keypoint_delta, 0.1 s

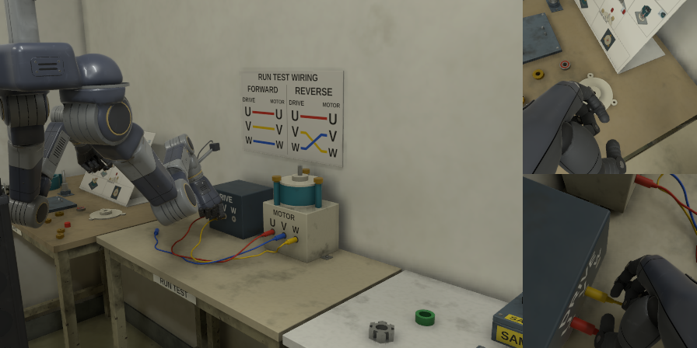R -161 467 1511, 0 82 57, 61 45 -65, 13, tips 16 27 105, 17 66 107, 7 44 67, -10 42 59, -22 41 52. L -504 351 1653, 63 77 6, 50 -34 -80, 13, tips 17 -27 106, 17 -67 108, 6 -44 74, -10 -40 66, -21 -39 60. Base. Camera 1299, -1 22 97, 100 3 0

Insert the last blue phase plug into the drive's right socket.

R459489504488504495504503497t500499500i500501501m500500506r500499505l501498506 L499500500499502504503499497t500500500i499499500m500501500r500500500l500500500
